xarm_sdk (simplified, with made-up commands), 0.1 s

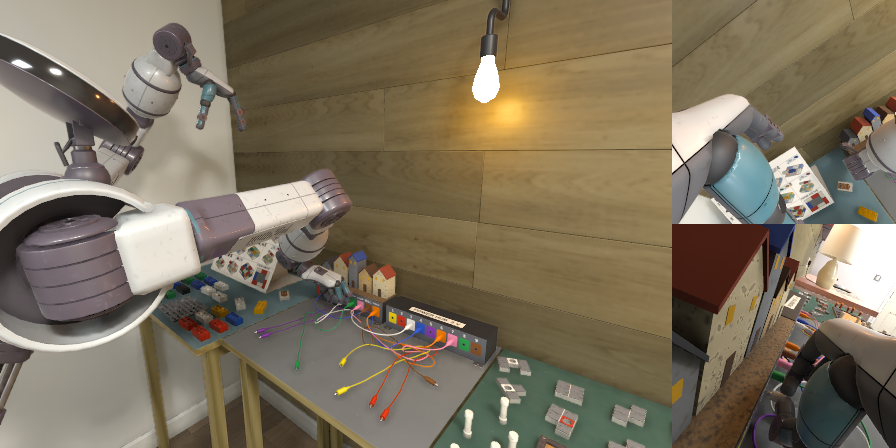R 786 -24 31, 25 -25 -93, 4 -96 27, 0, tips 26 44 133, 28 69 136, 9 56 78. L 543 251 647, 0 0 -100, -100 0 0, 119, tips 21 14 152, 30 -130 154, 6 -130 154. Base. Camera -18 -770 570, 71 67 -22, 69 -73 -2
right.set_servo_cartesian([785.8, -24.2, 31.2, 163.8, -13.6, 6.2])
right.set_gripper_position(0)
right.move_thumb(26.1, 44.3, 133.0)
right.move_index(27.6, 69.0, 135.9)
right.move_middle(8.9, 55.8, 78.3)
left.set_servo_cartesian([543.0, 251.1, 647.0, -179.9, -0.1, -90.0])
left.set_gripper_position(850)
left.move_thumb(21.5, 13.7, 151.9)
left.move_index(29.9, -129.6, 153.6)
left.move_middle(5.8, -130.1, 154.5)
base.move(0.0, 0.0, 0.0)

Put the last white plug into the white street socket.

right.set_servo_cartesian([789.8, -24.2, 31.2, 163.8, -13.7, 6.2])
right.move_thumb(28.0, 51.1, 129.2)
right.move_index(28.6, 63.1, 132.9)
right.move_middle(8.9, 55.6, 77.7)
left.set_servo_cartesian([543.3, 251.2, 646.7, -179.9, -0.1, -90.0])
base.move(0.1, 0.0, 0.0)
